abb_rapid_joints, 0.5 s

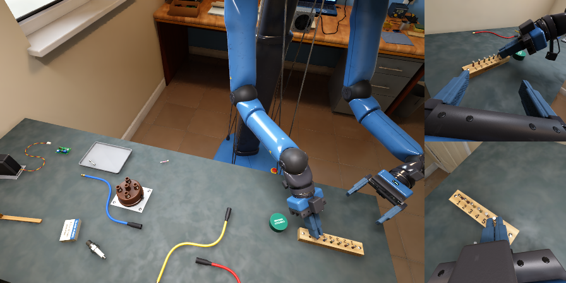R joints -13 13 85 8 -53 -12, 656 -58 44, 67 27 -70, 38 -92 1, 6. L joints 11 18 70 70 -78 92, 612 110 75, 36 -87 -34, -92 -38 0, 94. Torso joints 672. Base. Camera 849 -411 708, -65 11 -75, 14 99 3
T_ROB_R: MoveAbsJ [-12.8,13.2,84.8,8.3,-52.8,-11.9], vmax, fine, tool0;
T_ROB_R: g_MoveTo 5.6;
T_ROB_L: MoveAbsJ [11.0,17.5,70.2,70.0,-78.5,91.9], vmax, fine, tool0;
T_ROB_L: g_MoveTo 94.0;
Set_torso [672.3];
Set_base [0.0,0.0,0.0];

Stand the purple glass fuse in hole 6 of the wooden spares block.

T_ROB_R: MoveAbsJ [-12.9,13.2,84.5,8.3,-52.4,-11.9], vmax, fine, tool0;
T_ROB_R: g_MoveTo 15.6;
Set_base [-0.1,-0.1,0.0];
